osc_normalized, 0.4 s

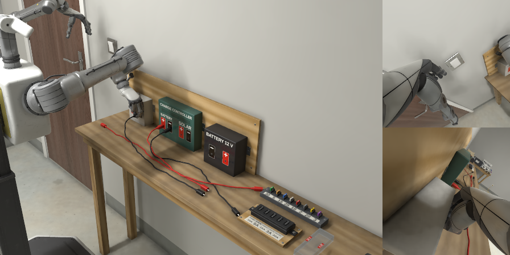R 620 -26 930, 7 0 -100, 2 -100 0, 14, tips 16 36 134, 25 66 135, 7 65 136, -11 46 60. L 552 353 1278, 0 0 -100, -100 0 0, 104, tips 9 10 133, 25 -112 135, 6 -113 135, -11 -113 131. Base. Camera -543 -1644 1859, 62 64 -45, 73 -69 1

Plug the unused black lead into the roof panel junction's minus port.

[-0.002, 0.001, 0.012, 0.000, 0.000, 0.000, 0.46, -0.009, -0.054, 0.001, 0.007, 0.048, -0.002, 0.002, 0.055, -0.002, 0.000, -0.006, 0.038, 0.000, 0.000, 0.000, 0.000, 0.000, 0.000, -1.00, 0.000, 0.000, 0.000, 0.000, 0.000, 0.000, 0.000, 0.000, 0.000, 0.000, 0.000, 0.000, 0.000, 0.000, 0.000]
